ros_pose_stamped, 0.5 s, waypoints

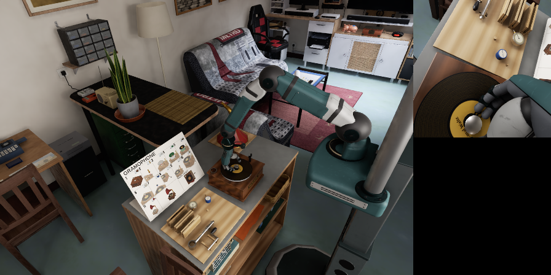R 531 50 155, -23 -56 -80, 30 74 -60, 40, tips 15 19 125, 24 74 125, 7 74 125. Base. Camera -7 891 1107, 52 -60 -60, -79 -61 -7
pose: {position: {x: 0.5313, y: 0.0496, z: 0.1551}, orientation: {x: -0.184, y: -0.931, z: 0.311, w: 0.060}}
gripper: {position: 0.0400}
thumb: {thumb_x: 0.0153, thumb_y: 0.0192, thumb_z: 0.1245}
index: {index_x: 0.0241, index_y: 0.0740, index_z: 0.1253}
middle: {middle_x: 0.0068, middle_y: 0.0743, middle_z: 0.1249}
base: {forward: 0.0000, left: 0.0000, turn_left: 0.000}

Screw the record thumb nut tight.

pose: {position: {x: 0.5261, y: 0.0480, z: 0.1554}, orientation: {x: 0.345, y: -0.883, z: 0.295, w: -0.117}}
thumb: {thumb_x: 0.0153, thumb_y: 0.0191, thumb_z: 0.1245}
index: {index_x: 0.0241, index_y: 0.0738, index_z: 0.1253}
middle: {middle_x: 0.0068, middle_y: 0.0739, middle_z: 0.1252}
base: {forward: -0.0001, left: 0.0000, turn_left: 0.000}
